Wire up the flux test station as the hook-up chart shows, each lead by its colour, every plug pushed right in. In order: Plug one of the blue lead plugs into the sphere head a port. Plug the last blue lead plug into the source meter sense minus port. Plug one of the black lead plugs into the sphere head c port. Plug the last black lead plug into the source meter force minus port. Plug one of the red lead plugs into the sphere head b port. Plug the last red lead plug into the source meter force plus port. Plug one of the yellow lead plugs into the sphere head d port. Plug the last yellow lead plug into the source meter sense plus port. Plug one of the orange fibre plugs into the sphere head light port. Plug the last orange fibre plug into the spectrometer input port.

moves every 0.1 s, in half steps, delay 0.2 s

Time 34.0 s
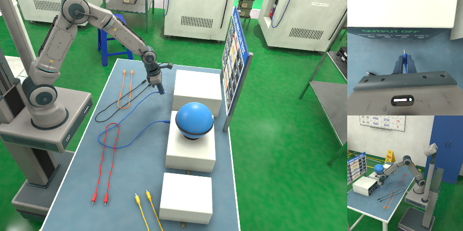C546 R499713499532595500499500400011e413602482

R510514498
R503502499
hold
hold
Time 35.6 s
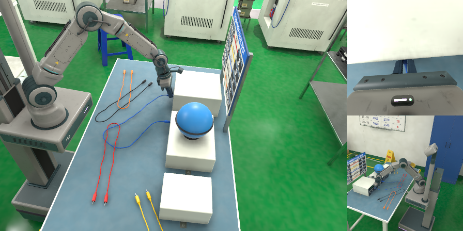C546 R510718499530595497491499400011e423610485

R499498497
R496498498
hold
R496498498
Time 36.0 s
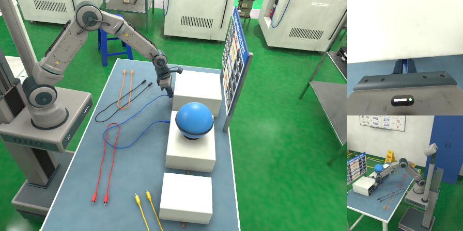C546 R510718499531595497492500400011e422609485

hold
hold
R496498498499500502521
hold
hold
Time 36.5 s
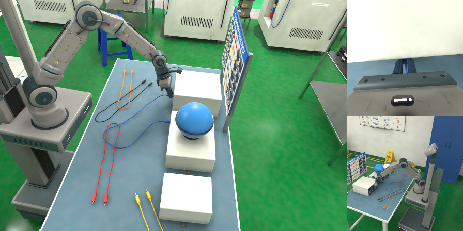C546 R510718499532595497492500400011e422609485

hold
hold
hold
R493482501
R486464506500498500500
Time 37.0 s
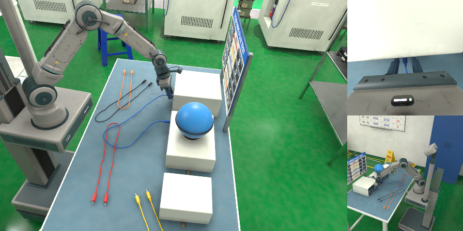C546 R510718499531595497492500400032e422609485

R474456516501488498500
R469460527500476500500
R467472535500466500500
R467484539500462500500
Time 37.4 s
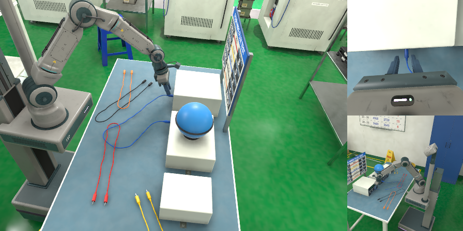C546 R507712500532595498495500400032e418605484

R468496542500462500500
R468498545500462500500
R467502544500462500500
R468502542500460500500
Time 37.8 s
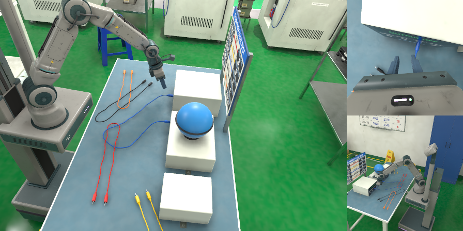C546 R499708509531595507524500403032e414601480

R468504545499460502500
R468504545499462502500
R467504544500462500500
R468504542500462500500
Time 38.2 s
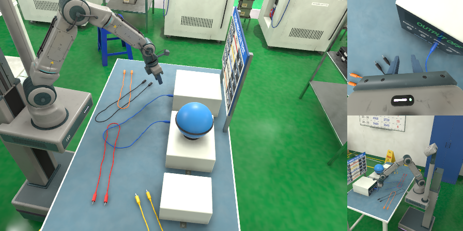C546 R492709519527595515551499414032e413600477

R468506542500462500500
R468510542501462503500
R468520540501460503500
R474528534500464500500
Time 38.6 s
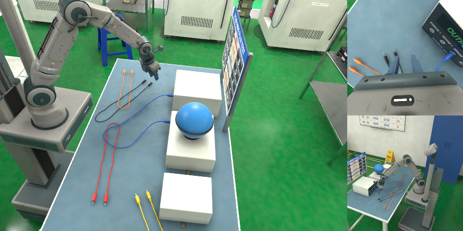C546 R485710528522595522572499431032e414600475

R482538522500476500500
R490540511500488500500
R497528505
R499510502
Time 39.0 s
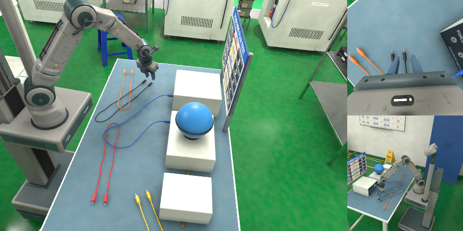C546 R480717534516595526586500448032e418602475

hold
hold
R501520498
R499538497499500502500
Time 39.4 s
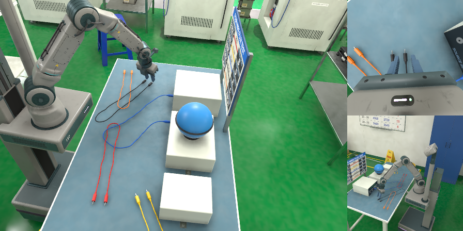C546 R480719534515595526586500449032e420604476

R499544497
R501534498
R498520499
R500508500
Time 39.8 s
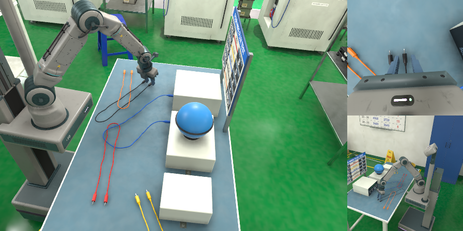C546 R480726534515595526586501449032e423606477

hold
hold
R500498500502500501468
hold
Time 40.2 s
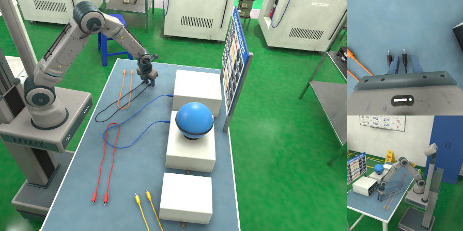C546 R480728534515595526586501449032e425608478

hold
hold
R500498500
R501482498
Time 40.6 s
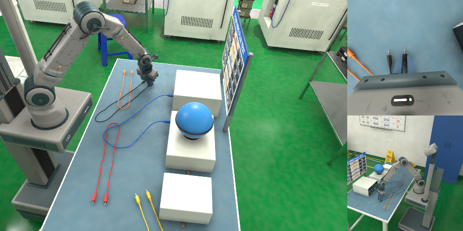C546 R480728534514595527586501449011e425608477

R500460496500504500500
R500436482500512500500
R503426463500522500500
R508440432500528500500
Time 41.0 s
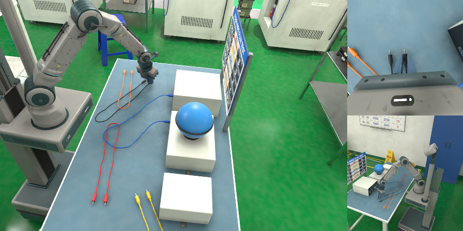C546 R480722533515595526585501447011e423606476

R510464409500530500500
R511486394500530500500
R512496392500532500500
R513500390500532500500
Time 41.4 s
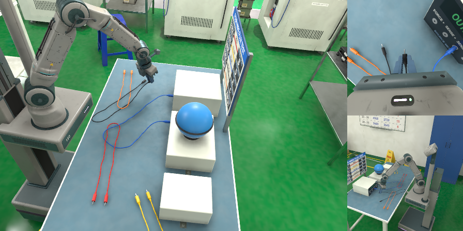C546 R482711518520595523573501431011e414598470

R511500389498530499500
R511498389498530499500
R511498389500532500500
R511498389500532500500
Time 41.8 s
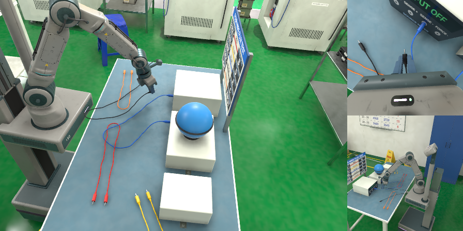C546 R484711498525595519558501418011e410595462

R511500389500530500500e490494479
R510498391500530500500
R510500391500530500500
R511500389498532499500
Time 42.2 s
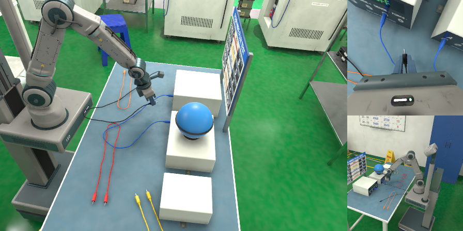C546 R487711472529595512536501407011e408593456

R510500391498532499500
R510498391498530499500
R513502390500530500500
R522516399500530500500
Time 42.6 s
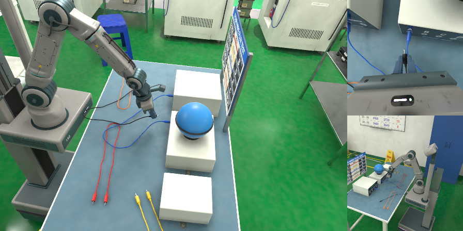C546 R490711449531595505513500401011e408593452

R532530415500528500500
R534536450498516499500
R530532477499506497500
R516520495
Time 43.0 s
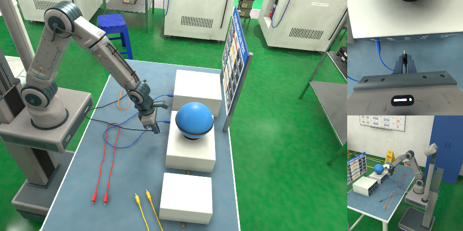C546 R495715430531595499493501400011e414596446

hold
R501500503500500500500
R499498502
hold
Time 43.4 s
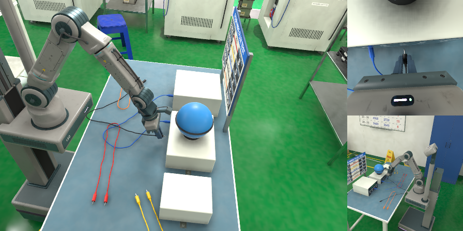C546 R498719428532595498492500400011e419599445

R501500498
R509500500
R515498501
R518498500498500499500
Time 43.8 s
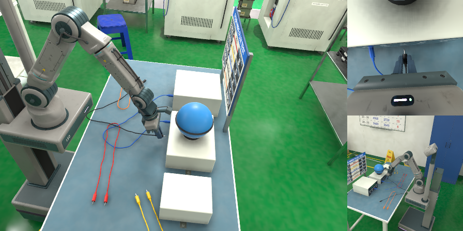C546 R498718428532595498492500400011e419599445

R519500498
R521500497
R521500497
R524500497
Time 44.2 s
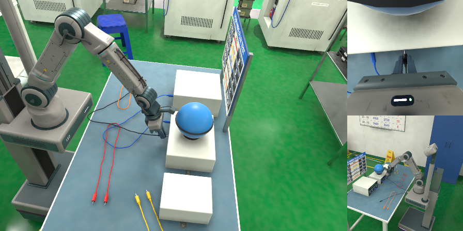C546 R502718428532595497492500400011e421601446

R524500497
R524500497
hold
R510500498
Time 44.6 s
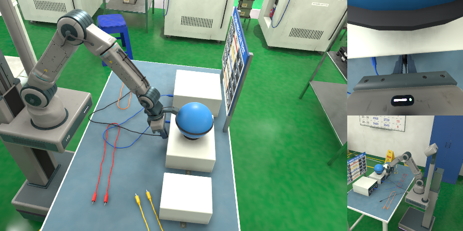C546 R504718428531595498492500400011e423602446

R503500499
R500500500
R498500499
hold
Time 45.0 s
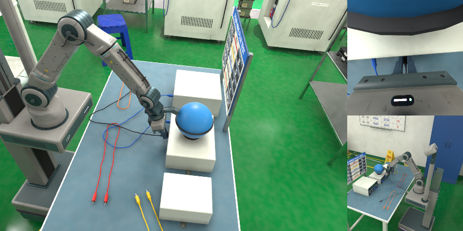C546 R504718428532595497492500400011e423602446

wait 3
R496502498
hold
R496502498500502500500
R496502498500502500500
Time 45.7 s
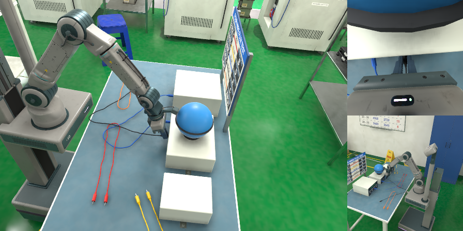C546 R504718428533594497492500400011e423602445

hold
R496500498500500500521
hold
R498500499
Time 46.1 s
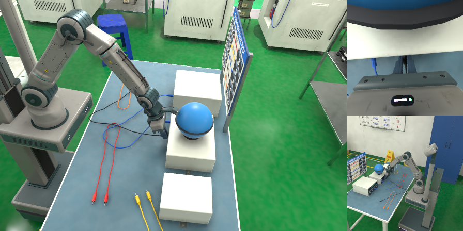C546 R504718428533594497492500400011e422602445

hold
R499500502
hold
hold
hold
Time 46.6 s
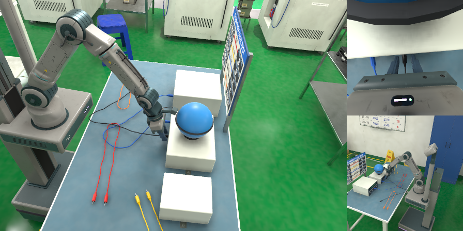C546 R504718428533594497492500400032e422601445

hold
hold
R502500501
hold
R502500501
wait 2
